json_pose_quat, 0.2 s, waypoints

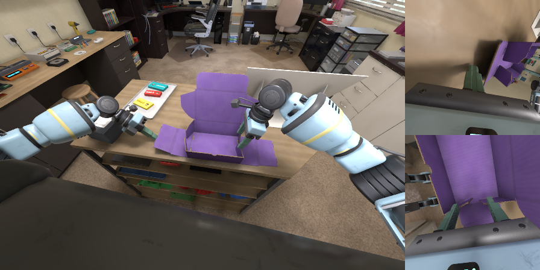R 505 -64 85, -4 24 -97, 100 7 -2, 64. L 485 310 23, 6 -67 -74, 4 -74 67, 0. Base. Head 12 51. Camera 156 16 503, 62 13 -77, 21 -98 0
{"right": {"position": [0.505, -0.064, 0.085], "rotation": [0.095, -0.679, -0.724, -0.074], "gripper": 0.064}, "left": {"position": [0.485, 0.310, 0.023], "rotation": [0.360, 0.932, 0.031, 0.018], "gripper": 0.000}, "base": [0.000, 0.000, 0.000], "head": [0.209, 0.888]}

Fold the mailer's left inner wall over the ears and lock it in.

{"right": {"position": [0.506, -0.066, 0.064], "rotation": [0.095, -0.681, -0.724, -0.063], "gripper": 0.068}, "left": {"position": [0.489, 0.309, 0.021], "rotation": [0.359, 0.932, 0.031, 0.017]}}
